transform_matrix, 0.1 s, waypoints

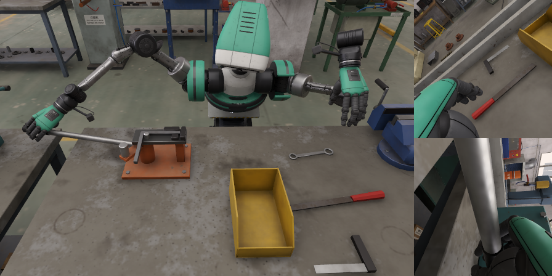R 459 -813 56, -4 -70 -71, 97 -20 14, 12, tips 15 33 125, 21 59 126, 4 60 125, -13 61 122, -27 62 109. L 572 263 238, 0 0 -100, -100 0 0, 96, tips 15 12 123, 21 -106 124, 4 -106 125, -13 -107 122, -28 -104 102. Camera 1269 -168 707, -77 1 -64, 1 100 0
right matrix: 0.241 0.970 -0.039 0.459 0.684 -0.198 -0.702 -0.813 -0.689 0.143 -0.711 0.056; gripper: 0.012; thumb: 0.015 0.033 0.125; index: 0.021 0.059 0.126; middle: 0.004 0.060 0.125; ring: -0.013 0.061 0.122; little: -0.027 0.062 0.109
left matrix: 0.002 -1.000 0.000 0.572 -1.000 -0.002 -0.002 0.263 0.002 0.000 -1.000 0.238; gripper: 0.096; thumb: 0.015 0.012 0.123; index: 0.021 -0.106 0.124; middle: 0.004 -0.106 0.125; ring: -0.013 -0.107 0.122; little: -0.028 -0.104 0.102

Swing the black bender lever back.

right matrix: 0.276 0.953 -0.124 0.427 0.673 -0.284 -0.683 -0.810 -0.686 0.105 -0.720 0.054; gripper: 0.011; index: 0.021 0.060 0.126; ring: -0.013 0.060 0.122
left matrix: 0.000 -1.000 0.000 0.572 -1.000 0.000 0.000 0.263 0.000 0.000 -1.000 0.238
